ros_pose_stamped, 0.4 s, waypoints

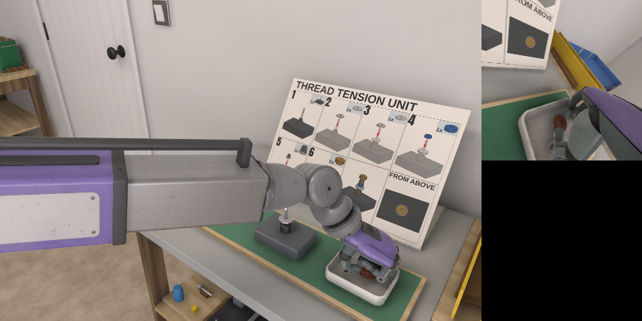R 721 -313 24, 0 0 -100, 66 -75 -1, 5, tips 18 29 104, 18 65 106, 7 33 70, -7 29 64, -17 30 57. Base. Camera 239 -523 531, 58 66 -48, 74 -67 -3
pose: {position: {x: 0.7210, y: -0.3132, z: 0.0242}, orientation: {x: -0.937, y: -0.350, z: 0.002, w: 0.002}}
gripper: {position: 0.0055}
thumb: {thumb_x: 0.0176, thumb_y: 0.0286, thumb_z: 0.1044}
index: {index_x: 0.0177, index_y: 0.0654, index_z: 0.1056}
middle: {middle_x: 0.0070, middle_y: 0.0327, middle_z: 0.0699}
ring: {ring_x: -0.0075, ring_y: 0.0288, ring_z: 0.0643}
little: {little_x: -0.0173, little_y: 0.0305, little_z: 0.0570}
base: {forward: 0.0000, left: 0.0000, turn_left: 0.000}

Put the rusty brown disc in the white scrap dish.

pose: {position: {x: 0.7213, y: -0.3130, z: 0.0146}, orientation: {x: -0.937, y: -0.350, z: 0.001, w: 0.002}}
gripper: {position: 0.0000}
thumb: {thumb_x: 0.0183, thumb_y: 0.0367, thumb_z: 0.1006}
index: {index_x: 0.0199, index_y: 0.0547, index_z: 0.0999}
middle: {middle_x: 0.0071, middle_y: 0.0324, middle_z: 0.0705}
ring: {ring_x: -0.0078, ring_y: 0.0286, ring_z: 0.0640}
little: {little_x: -0.0163, little_y: 0.0305, little_z: 0.0578}
base: {forward: -0.0001, left: 0.0000, turn_left: 0.000}
